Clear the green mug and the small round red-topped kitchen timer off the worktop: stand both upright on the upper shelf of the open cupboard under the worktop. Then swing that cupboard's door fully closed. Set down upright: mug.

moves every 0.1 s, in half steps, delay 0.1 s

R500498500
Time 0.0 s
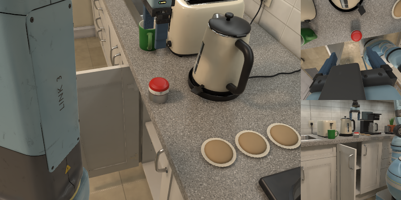C545 R506598409500600500529500404094e472501310

R498500504502494496500
R499504513503484493500
R498508519505474489500
R499512522506468485500
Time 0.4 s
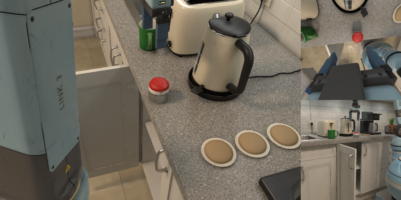C545 R506600411504600502539500408094e472501311

R499512523507468483500
R500512526509468484500
R499512528512468483500
R497510527513468484500
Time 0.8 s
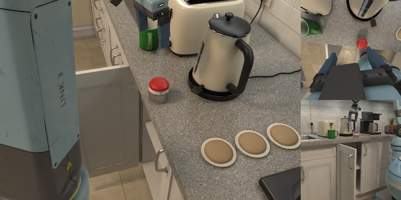C545 R506603417515598511560500420094e472501311

R496512529513468484500
R498512530515468485500
R495512531514470487500
R495512531516470487500
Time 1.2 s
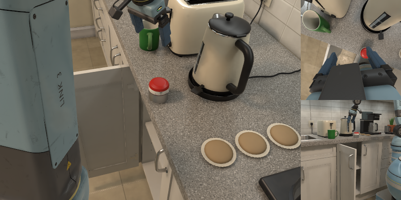C545 R506606423521594526577500437094e471501311

R495512533519470486500
R495512531521472487500
R495512533523472488500
R494514534524472489500
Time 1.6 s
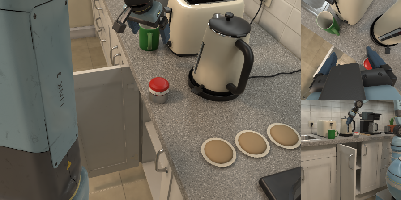C545 R505609430522587544589500455094e471501311

R493512536524474489500
R493512536526476490500
R493512536528476490500
R493514536529478493500
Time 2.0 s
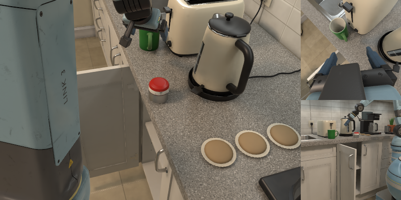C545 R503612438518575564596500473094e473502314

R492514538531480494500
R492512538534484493500
R490510537533488495500
R492508534530492496500
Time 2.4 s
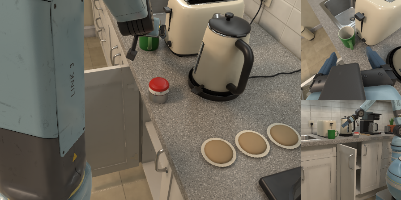C545 R501616446512557581599500485094e474504322

R495508526526494496500
R496506520521496496500
R498502514516498498500
R499500506507500499500
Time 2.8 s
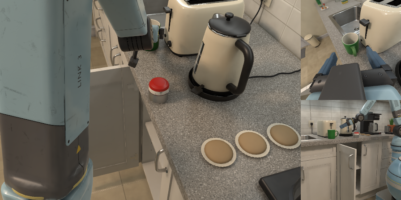C545 R501617451511543590599500488094e475506330

R500498500
hold
hold
hold
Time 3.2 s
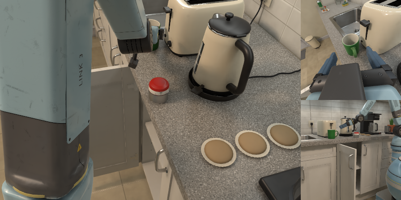C545 R501617451511542590599500488094e475506330

R498496499
hold
R497496501
hold
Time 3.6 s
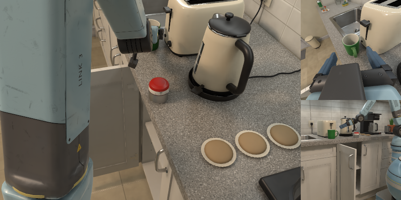C545 R501617451511543590599500488094e475506330

hold
R501500503
R504512526
R508524551
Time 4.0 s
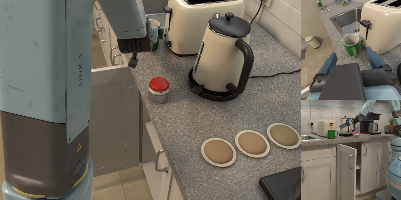C545 R501618453511542590599500488094e476507333

R509534569
R510536572
R510536568
R508530558
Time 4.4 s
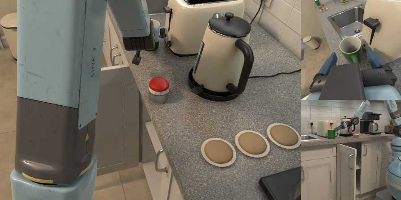C545 R503626469511543590599500488094e479514348

R505522544
R502516531
R500508515
R499500506
